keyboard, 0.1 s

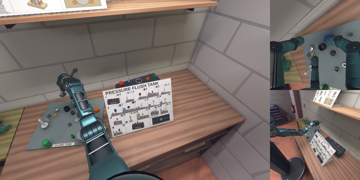R -436 541 561, -42 81 41, 58 59 -56, 56, tips 0 -36 152, 32 18 152, -31 18 152. Base. Camera 737, 0 70 71, 100 0 0

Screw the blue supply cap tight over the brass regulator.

> f7
